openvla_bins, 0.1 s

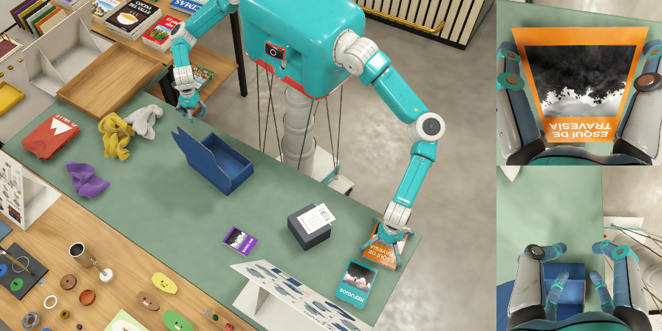R -228 -212 1837, 5 57 82, 100 -4 -4, 53, tips 0 -33 123, 34 0 123, 0 33 123, -33 0 123. L 488 274 1584, 9 57 82, 96 -27 9, 126, tips 0 96 107, 93 0 110, 0 -94 110, -95 0 109. Base. Camera 1501, -8 -56 -82

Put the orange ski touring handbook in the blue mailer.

128 128 128 128 128 128 108 128 128 128 128 128 128 128 128 128 128 128 128 128 128 128 128 128 128 255 128 127 129 124 128 131 128 132 130 134 128 132 128 128 128
